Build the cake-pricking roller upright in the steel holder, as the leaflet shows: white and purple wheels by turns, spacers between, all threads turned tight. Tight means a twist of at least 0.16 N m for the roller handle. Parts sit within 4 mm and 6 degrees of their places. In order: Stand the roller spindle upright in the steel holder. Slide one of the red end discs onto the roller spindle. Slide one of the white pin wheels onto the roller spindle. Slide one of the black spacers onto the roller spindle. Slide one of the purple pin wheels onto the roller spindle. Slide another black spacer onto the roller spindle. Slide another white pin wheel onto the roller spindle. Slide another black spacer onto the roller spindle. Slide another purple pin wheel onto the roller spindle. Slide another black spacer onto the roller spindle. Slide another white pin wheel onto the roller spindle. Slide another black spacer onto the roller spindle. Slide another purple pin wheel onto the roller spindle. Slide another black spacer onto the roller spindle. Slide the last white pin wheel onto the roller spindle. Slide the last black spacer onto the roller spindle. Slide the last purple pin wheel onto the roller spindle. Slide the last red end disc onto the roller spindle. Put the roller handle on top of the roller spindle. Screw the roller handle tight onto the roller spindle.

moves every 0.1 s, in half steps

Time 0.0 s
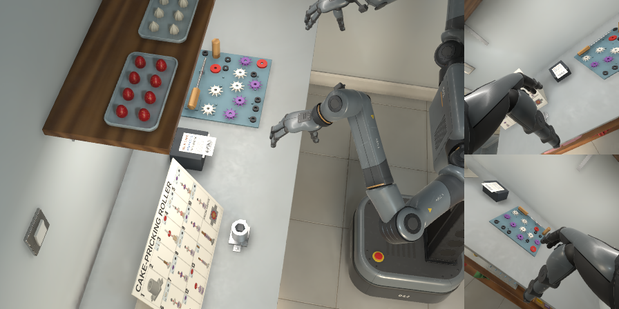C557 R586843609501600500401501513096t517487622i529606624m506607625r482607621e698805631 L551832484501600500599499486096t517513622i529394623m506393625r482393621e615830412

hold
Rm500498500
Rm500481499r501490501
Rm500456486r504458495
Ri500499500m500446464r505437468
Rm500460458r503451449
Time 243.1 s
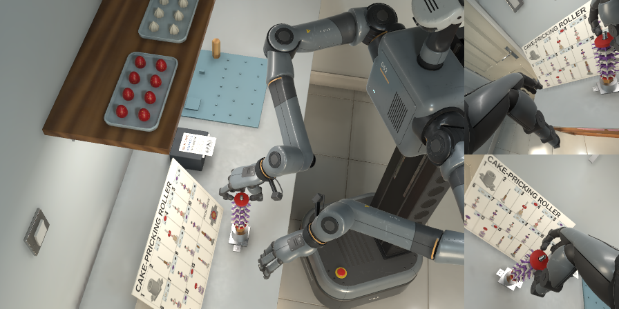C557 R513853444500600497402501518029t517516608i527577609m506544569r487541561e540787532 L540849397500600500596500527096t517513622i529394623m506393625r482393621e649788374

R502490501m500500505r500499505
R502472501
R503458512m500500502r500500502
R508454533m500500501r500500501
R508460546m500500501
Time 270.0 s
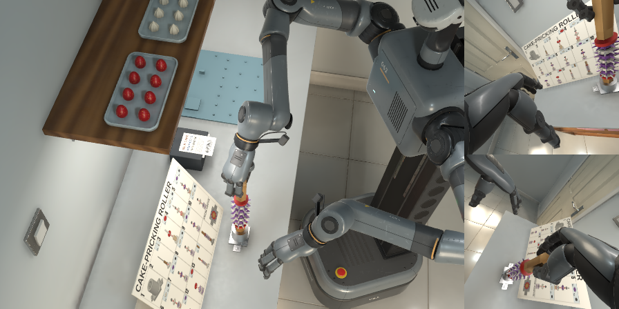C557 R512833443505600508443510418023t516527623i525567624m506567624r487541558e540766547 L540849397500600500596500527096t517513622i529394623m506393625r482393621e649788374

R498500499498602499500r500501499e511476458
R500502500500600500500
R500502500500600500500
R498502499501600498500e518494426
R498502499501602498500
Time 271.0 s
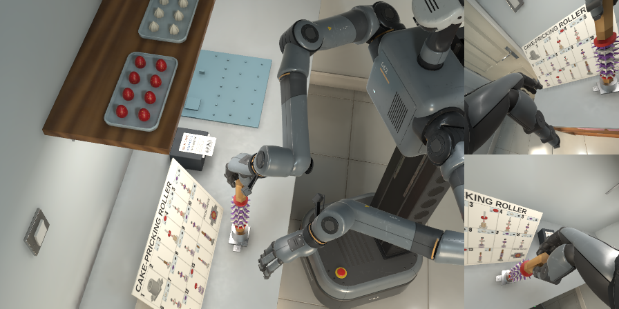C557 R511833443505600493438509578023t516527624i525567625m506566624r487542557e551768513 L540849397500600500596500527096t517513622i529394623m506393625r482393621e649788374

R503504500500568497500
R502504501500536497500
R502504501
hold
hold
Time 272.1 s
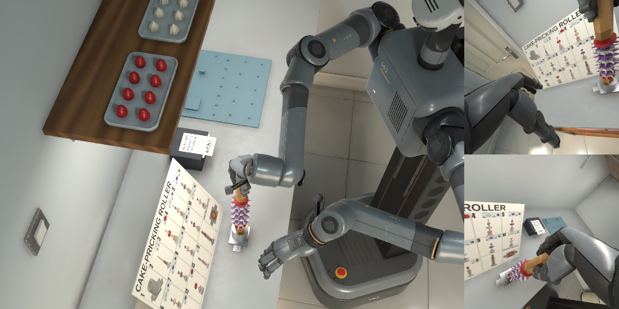C557 R511833443503600492463508592026t516525624i525568625m506566625r487542557e555772506 L540849397500600500596500527096t517513622i529394623m506393625r482393621e649788374

R500502500498496499500t500499500i500503500m500503500
R501502498498492499500t500498500i500503500m500503500
R501500498500472500500t500492500i501508500m500508500r500499504e491480518
R500498500500446500500i501506500r500499505
R500496500500418500500t501495500r500498506
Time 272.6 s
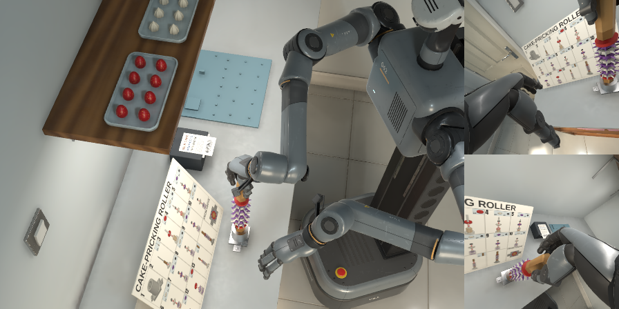C557 R511834442505600493444509582040t516519624i526575625m506575625r487541560e552769511 L540849396500600500596500527096t517513622i529394623m506393625r482393621e649788374

R502498501500400500500r500499505e469460579
R500498503500392500500r500500504
R500498500498390499500
R501500498498388499500e473490590
R501500498497388500500r500500501
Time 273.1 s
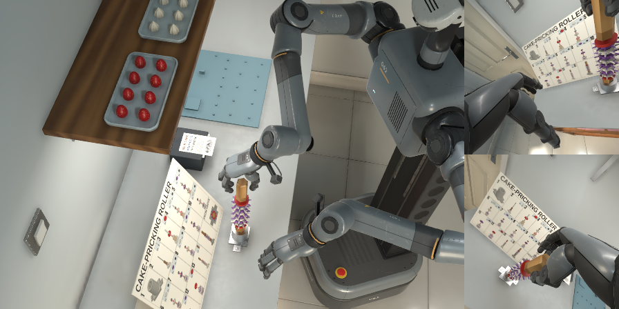C557 R512834442509600501401509496043t517517624i526576625m506576625r487540566e544762532 L540849397500600500596500527096t517513622i529394623m506393625r482393621e649788374

R502500501499390502500e483506580
R500498503500392500500
R499500502498396499500
R498500499498404499500e492522534
R497500500498408499500
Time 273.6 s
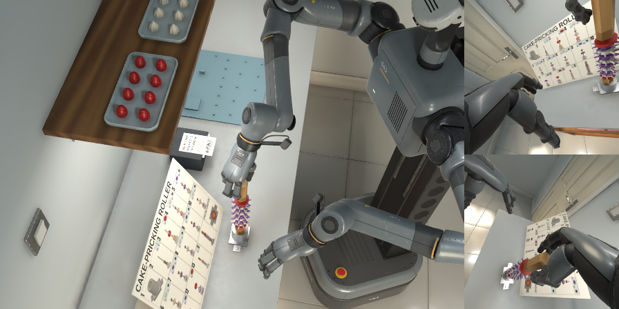C557 R512834443504600509449510415043t517517624i526576625m506576625r487540567e540766548 L540849397500600500596500527096t517513622i529394623m506393625r482393621e649788374

R498498499498410499500
R500500500500410500500t500501500e487568490
R500500500500416500500t500506499i500497499m500498499r500500499
R498502503500426500500t500503500i500497500m500497500r500500501
R499500502500456500500t500505500i500496500m500496500r500500501
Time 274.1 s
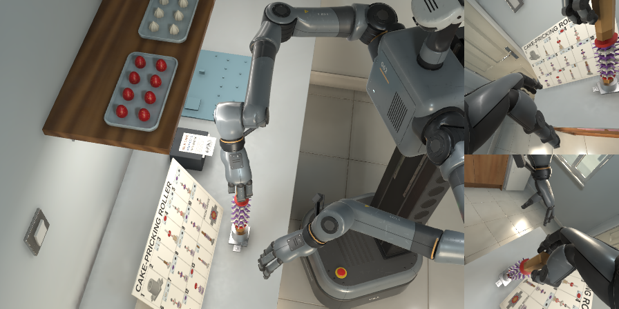C557 R512834443498600509524509403037t517521623i526574624m506575624r487540566e538780544 L540849397500600500596500527096t517513622i529394623m506393625r482393621e649788374

Ri500496500m500496500
R502498501t500504500i500496500m500496500
Rt500504500i500496500m500496500r500500499
Rt500504500i500496500m500496500
Rt500504500i500496500m500496500
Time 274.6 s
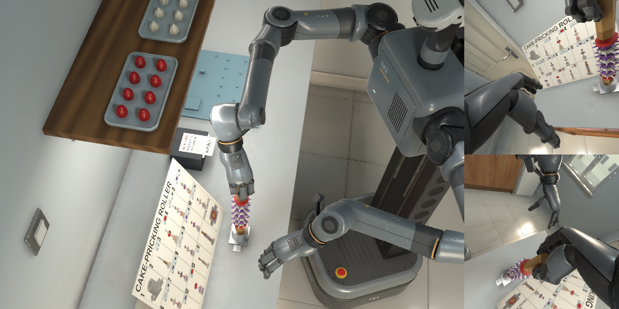C557 R512834443498600509530509405027t517526624i526569625m506568624r487540567e538780543 L540849397500600500596500527096t517513622i529394623m506393625r482393621e649788374

Rt500499500i500501500m500496500
Rt500503499i500499500m500499500
Rt501510498i500496499m500498499r500500498
Rt501515496i499493498m500496498r500500497
Rt501511497i500494498r500500497
R500500500500504500500r500500497
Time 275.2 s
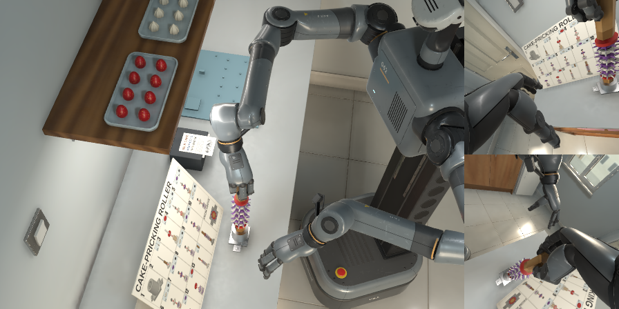C557 R512834443498600509530509405024t517528623i525568624m506567624r487540563e538780543 L540849397500600500596500527096t517513622i529394623m506393625r482393621e649788374

R500500500500526500500t501510498i499493499m500495499r500500497
R500500500500554500500r500500497
R500500500500574500500t501511498r500500497e505454534
R500500500500586500500t502511497
R501500498500592500500t503512497i499492498m500496498r500501498
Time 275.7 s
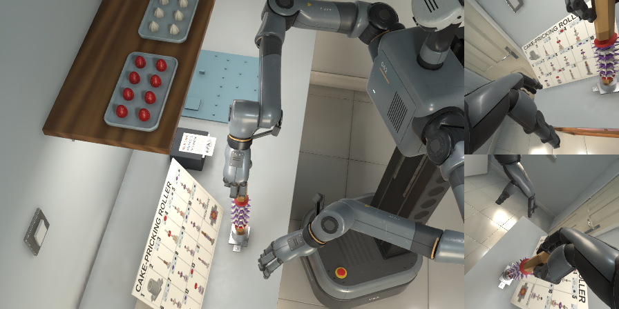C557 R512834443503600509470510405021t516529623i525568625m506565624r487540559e539772548 L540849397500600500596500527096t517513622i529394623m506393625r482393621e649788374

R501500498500594500500t503514496i499491498m500495498r500501498e504480501
R500500497500596500500e501500486
R498500499498604499500r500501499
R498500499498610499500
R500500497500612500500
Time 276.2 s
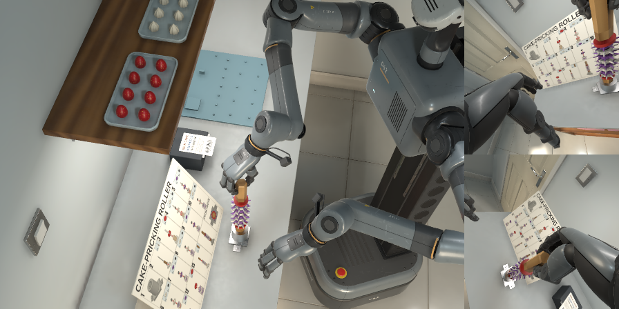C557 R512834443509600502406509468021t516529623i525568625m506565624r487542557e540769543 L540849397500600500596500527096t517513622i529394623m506393625r482393621e649788374

R500502497503612500500e518494416
R498502499501614498500
R500502500501614498500e531500408
R500502500501614498500
R502502501502608497500
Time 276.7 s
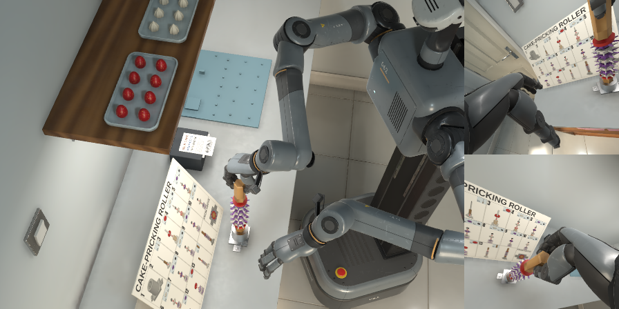C557 R511833442506600493425509566021t516529623i525568625m506565624r487542557e546770520 L540849397500600500596500527096t517513622i529394623m506393625r482393621e649788374

R503504502502594497500e540522423
R503504502502572497500t504514496r500501499
R504504501501536498500
hold
R502504501500502497500
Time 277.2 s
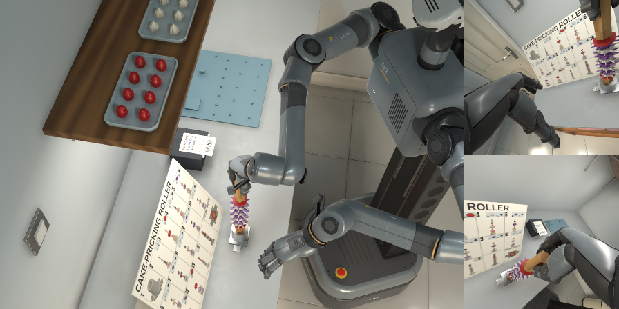C557 R511833443503600492459509591021t517529623i525568625m506565624r486543556e553774508 L540849397499600500596500527096t517513622i529394623m506393625r482393621e649788374

hold
hold
R503504500501496498500t502508498i499494499m500497499
R503502500500494497500t500501500i500499500m500499500
R500502500500494497500t500499500i500501500m500501500
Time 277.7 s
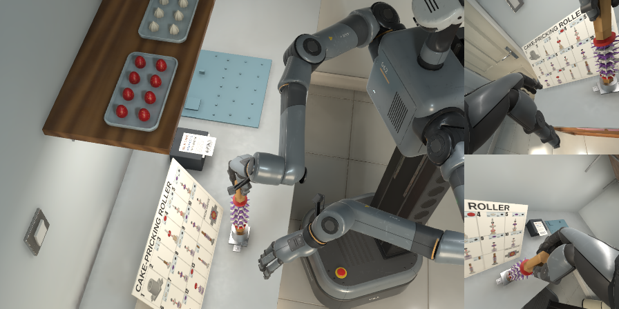C557 R511833443504600492457509590023t517528623i525568625m506565624r486543556e553774508 L540849397500600500596500527096t517513622i529394623m506393625r482393621e649788374

R500504500t500499500i500501500m500502500
R500504500500496500500t500499500i500502500m500503500
R503500500500492500500t500498500i500503500m500503500
R500498500498472499500t500492500i501507500m500508501r500499503e488482523
R500498500498448499500t500491500m500508501r500498506
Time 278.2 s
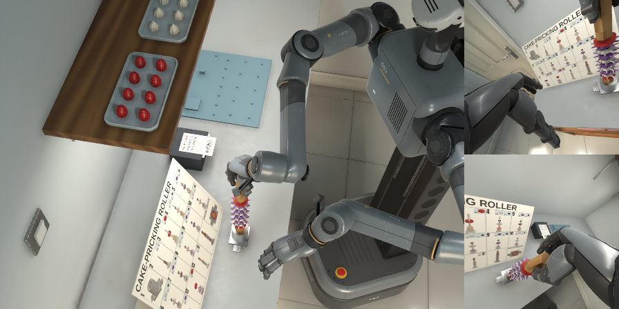C557 R511834442505600492443509582035t517522623i526575625m506572624r487542558e551772510 L540849396500600500596500527096t517513622i529394623m506393625r482393621e649788374

R499498502500422500500m500506500r500498507
R502500501499402502500m500503500r500499506e467470578
R502500501499392502500r500499504
R502498501500392500500r500500503e474482585
R501498498500392500500r500500502
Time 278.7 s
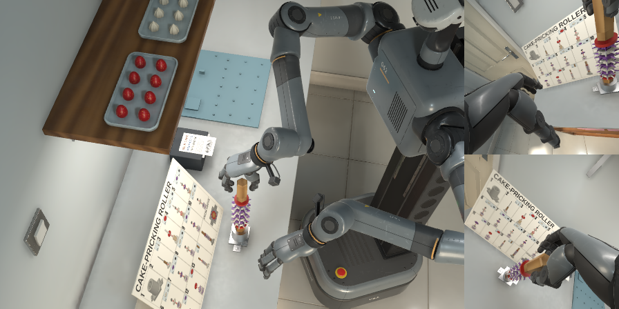C557 R512834443509600500400509503043t516517623i526577625m506576625r487540566e544766530 L540849397500600500596500527096t517513622i529394623m506393625r482393621e649788374

R501498498498390499500e481500583
R500500500498390499500
R499500502497392500500e489512562
R499500502497396500500
R500498500500402500500
